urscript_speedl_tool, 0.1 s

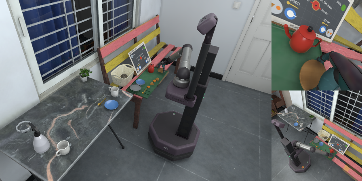R 403 1225 2007, 0 100 -1, -53 0 85, 90, tips 15 -5 124, 24 99 126, 6 99 125, -10 43 56, -22 42 51. Base. Camera 1771, 4 62 79, 100 -7 0

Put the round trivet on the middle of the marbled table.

speedl(in_tool([0.115, -0.039, -0.183, 0.00, 0.00, 0.00]), a=5)
rq_move(56)
set_thumb([0.000, 0.000, 0.000])
set_index([0.000, 0.000, 0.000])
set_middle([0.000, 0.000, 0.000])
set_ring([0.000, 0.000, 0.000])
set_little([0.000, 0.000, 0.000])
set_base([0.000, 0.000, 0.00])
